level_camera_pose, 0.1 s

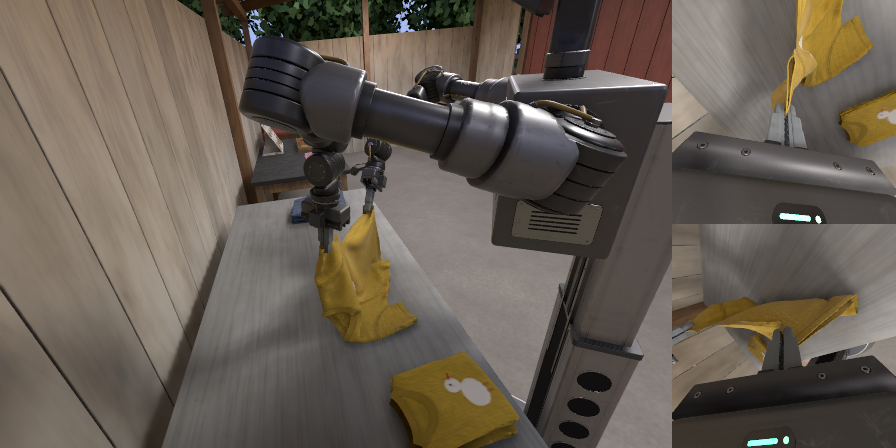R 68 438 968, -25 79 -55, 33 61 72, 3. L -62 403 677, -9 99 4, 84 10 -53, 3. Base. Camera 680, -4 45 89, 100 9 0
R517609492475579445533561572003 L485601419491599504584510447003 B500500500

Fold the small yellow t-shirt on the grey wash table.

R521610490475579445533561572000 L488601417491600504584510447000 B515500500
